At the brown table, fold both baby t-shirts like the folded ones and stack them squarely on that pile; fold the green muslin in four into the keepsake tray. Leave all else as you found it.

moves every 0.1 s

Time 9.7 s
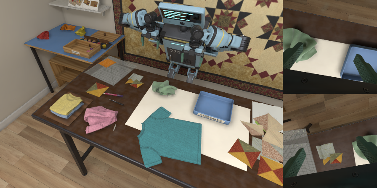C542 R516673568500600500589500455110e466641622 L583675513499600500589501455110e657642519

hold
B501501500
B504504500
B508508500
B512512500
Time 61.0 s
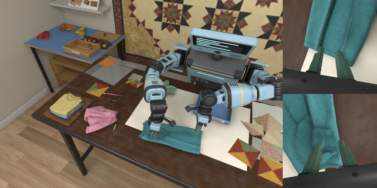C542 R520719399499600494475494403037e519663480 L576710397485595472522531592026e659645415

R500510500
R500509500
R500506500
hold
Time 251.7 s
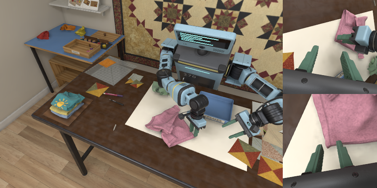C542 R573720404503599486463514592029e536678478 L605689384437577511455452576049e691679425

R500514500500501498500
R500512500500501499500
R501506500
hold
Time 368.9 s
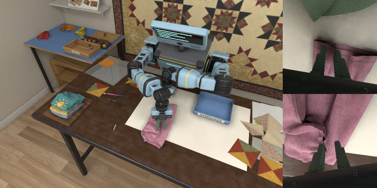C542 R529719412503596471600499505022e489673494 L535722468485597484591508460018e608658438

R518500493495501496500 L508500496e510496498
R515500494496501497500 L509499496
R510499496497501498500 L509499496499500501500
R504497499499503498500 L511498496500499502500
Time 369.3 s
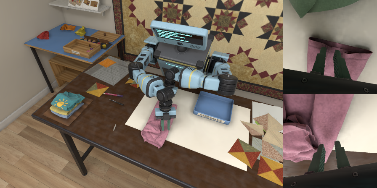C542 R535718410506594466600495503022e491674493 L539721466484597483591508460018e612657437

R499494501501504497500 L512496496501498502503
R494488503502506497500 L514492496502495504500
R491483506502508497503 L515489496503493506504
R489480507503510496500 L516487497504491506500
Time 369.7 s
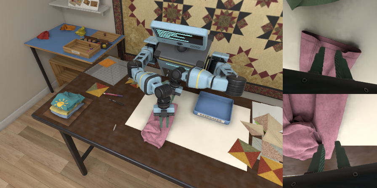C542 R532713412507595468599490492025e489671494 L545718464478596485593517468022e622657435

R489481507503510496500 L516488497504491506500
R492488504502506497500 L510492498503494504500
R497496502501502499500
R500500500
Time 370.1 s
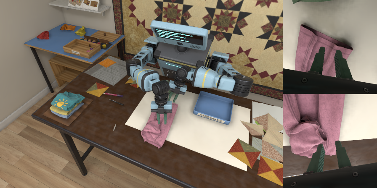C542 R530708413508595470598487484025e488669495 L549715464474596486594522476022e630657435

hold
hold
hold
R494494504501505498500 L505496498502496503500
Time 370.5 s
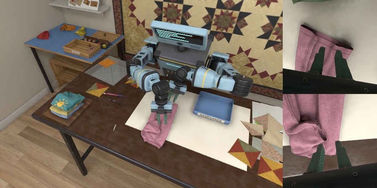C542 R530708413508595471598487483025e488669495 L549715464474596487595522476022e630657435

R488488507502510496503 L510492497505491505503
R486488509503512495500 L510492497506490505500
R486492511503513495500 L508494497506490505500
R485494515502513494500e480495512 L507495497506490504500e517499502
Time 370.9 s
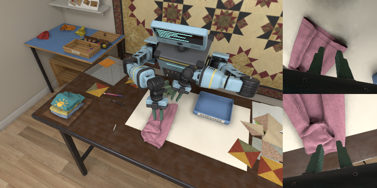C542 R523704418510596473591480465028e483667498 L553711463468594491595532494025e639658435

R485494519502514494500 L506495497506490504500e516500502
R484494523501515493500 L506495497507489503500
R485495525501515492500 L506496497508489503503
R485496526502515492500 L505496497508489502500
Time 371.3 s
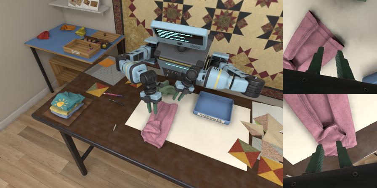C542 R516701428514595472578472445028e470666506 L556709461464593495592536513028e646659435

R486497527502515491500 L505497498509489502500
R487497528502516491500 L504497498509489502500
R489497528503516491500 L504497498508489501500
R492498527503515491500 L503497498508488501500
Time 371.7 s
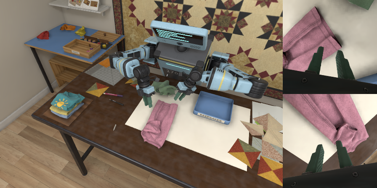C542 R511700440520594471558465427028e458668516 L558708461462592501587536533028e651661436

R495499525503515491503 L502498499509489501500
R498499523504515491500 L502499499509489501500
R502499520504515491500 L502500499508489500503e505499502
R505500517504514492500 L501500500507490500500
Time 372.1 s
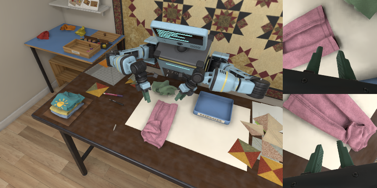C542 R510699450526592470534463414031e451670524 L558707460460591506579531552031e654662437

R507502515505513492500 L500500500508490500500
R508504515505513492500 L500501500508490500500
R508505515506514492500 L500502500507489500500
R509506515506513493500 L500503501507490499500
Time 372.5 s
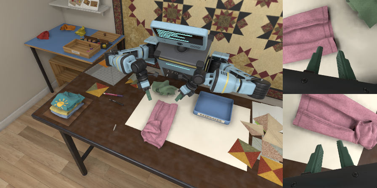C542 R514701457531591472511468406031e448672527 L558708460458590510570525567031e655663437

R510507514506513493500 L499503501508490499500
R511509514506513492500 L499503501508490499500
R511511514507512492503 L499504501507490499500
R512512514507512493500 L498505501507490499500
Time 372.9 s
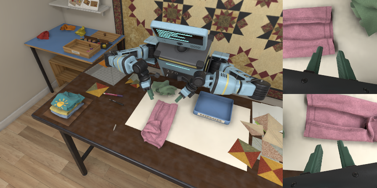C542 R518705463536590475489477403034e447674530 L558710461458590514559515580031e656665437

R513512514507513493500e497502505 L498505501508490499503
R515513513507512493500 L498505502508490498500
R516514512508512493500 L497506502507491498500
R517515512508512493500 L496507502507491498500
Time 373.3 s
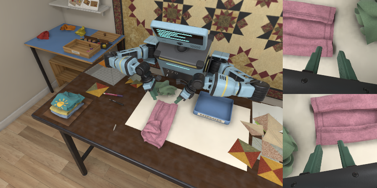C542 R525711469541589478469491405034e446676531 L557712461457589518546504589034e655666436

R518514510507511493500 L496507502506491498500
R511509506505506496500 L498504502504494499500
R504503502
hold
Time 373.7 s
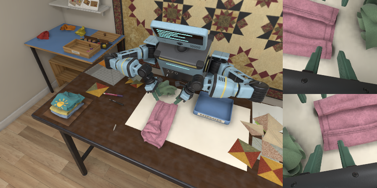C542 R529714471543588481462498408034e446678530 L556714462457588520540499592034e654667436

R500500500500500500500
L500501500
R501504500499500500500 L500504500499500501500
R503509501498500500500 L499508500498499501500e502499500
R504512502497501500500 L499511501498499502500
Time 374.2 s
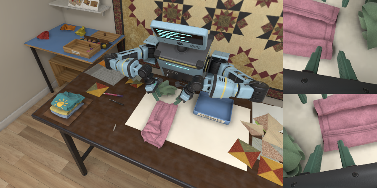C542 R530716472543588479461497408034e446679530 L556716462456588518539501592034e655667436

R504513501496501500503 L499513502498499503500
R504514501496501500500 L499514501498498503500
R504514501496501500500 L499513501498498502500
R504512501497501500500 L499512501498499502500
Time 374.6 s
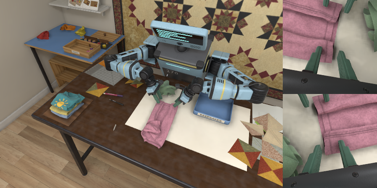C542 R532722472543586473460492409037e446683531 L555721463453587514537505593034e655670436

R503509501498501500500 L500509501498499502500
R502505501 L500505501
hold
hold
hold
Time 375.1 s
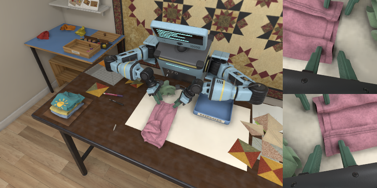C542 R532724473543586471459490409037e445684531 L555724463451586512536507593034e656671435

hold
R500503500500500500495 L500501499500500500497
R500503499500500500490
R500503498 L499501498500500500493
R499503497500500500495 L499502498500500500491
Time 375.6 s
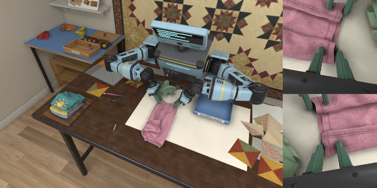C542 R532724472543585471459490409023e445684532 L555724462451586512536508593023e656671435

R499503497 L499502498
R499503498500500501495 L499502498500500500495
R499503498
R499503498501500500495 L499502498501500499495
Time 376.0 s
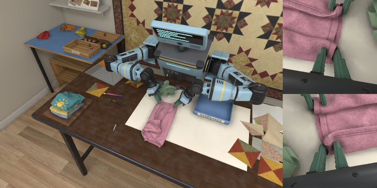C542 R532724472543585470460489409014e445684531 L555724462450586512536508593013e656672435

hold
R499503498501500500493 L499503498500500500494
R498503497501500500494 L499503497500500500494
R499504497 L499504497
